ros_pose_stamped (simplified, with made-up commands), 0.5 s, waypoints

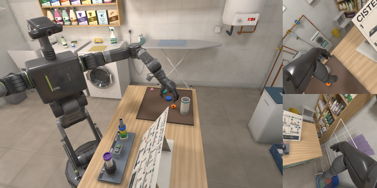R 544 -269 1319, 0 0 -100, 100 0 0, 96, tips 15 -12 123, 21 106 124, 4 106 125, -13 107 122, -28 104 102. L 505 497 1052, 0 0 -100, -91 -42 0, 69, tips 15 -4 124, 23 -89 126, 7 -89 125, -10 -41 66, -22 -39 59. Base. Camera 1071 -82 1654, -68 46 -57, 59 80 -6
right_pose: {position: {x: 0.5441, y: -0.2687, z: 1.3188}, orientation: {x: 0.707, y: 0.707, z: -0.001, w: 0.000}}
right_gripper: {position: 0.0960}
right_thumb: {thumb_x: 0.0149, thumb_y: -0.0120, thumb_z: 0.1231}
right_index: {index_x: 0.0211, index_y: 0.1056, index_z: 0.1242}
right_middle: {middle_x: 0.0039, middle_y: 0.1063, middle_z: 0.1253}
right_ring: {ring_x: -0.0125, ring_y: 0.1067, ring_z: 0.1216}
right_little: {little_x: -0.0282, little_y: 0.1044, little_z: 0.1022}
left_pose: {position: {x: 0.5047, y: 0.4975, z: 1.0524}, orientation: {x: 0.842, y: -0.540, z: -0.001, w: 0.002}}
left_gripper: {position: 0.0694}
left_thumb: {thumb_x: 0.0148, thumb_y: -0.0043, thumb_z: 0.1245}
left_index: {index_x: 0.0235, index_y: -0.0887, index_z: 0.1258}
left_middle: {middle_x: 0.0066, middle_y: -0.0887, middle_z: 0.1252}
left_ring: {ring_x: -0.0098, ring_y: -0.0408, ring_z: 0.0662}
left_little: {little_x: -0.0216, little_y: -0.0394, little_z: 0.0592}
base: {forward: 0.0000, left: 0.0000, turn_left: 0.000}

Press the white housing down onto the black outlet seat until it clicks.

right_pose: {position: {x: 0.5440, y: -0.2682, z: 1.3190}, orientation: {x: 0.707, y: 0.707, z: -0.001, w: 0.000}}
left_pose: {position: {x: 0.5148, y: 0.6599, z: 1.0107}, orientation: {x: 0.842, y: -0.539, z: -0.001, w: 0.000}}
left_thumb: {thumb_x: 0.0149, thumb_y: -0.0042, thumb_z: 0.1244}
left_middle: {middle_x: 0.0066, middle_y: -0.0894, middle_z: 0.1252}
left_ring: {ring_x: -0.0098, ring_y: -0.0398, ring_z: 0.0662}
left_little: {little_x: -0.0214, little_y: -0.0393, little_z: 0.0589}
